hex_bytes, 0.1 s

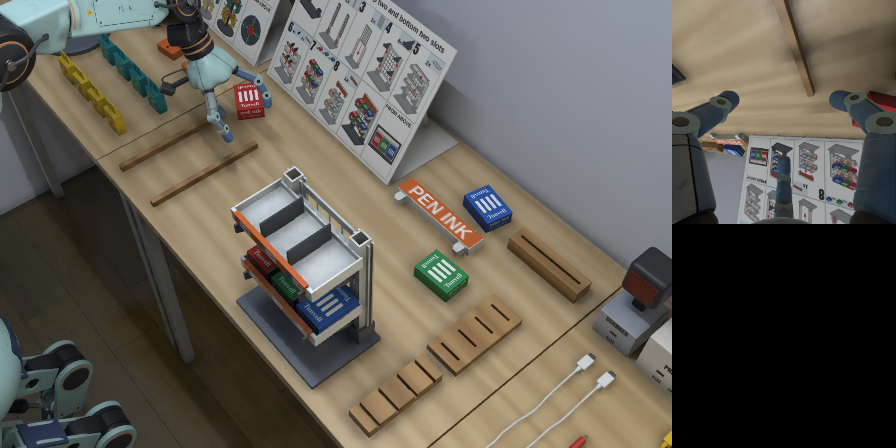R -204 1100 1133, 37 91 -19, 24 11 97, 105, tips 0 -60 147, 52 30 147, -52 30 146. Base. Camera 2062, -1 79 62, 100 1 0

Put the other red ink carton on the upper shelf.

83195480477F80286C42D800800800800800800800800800800800800
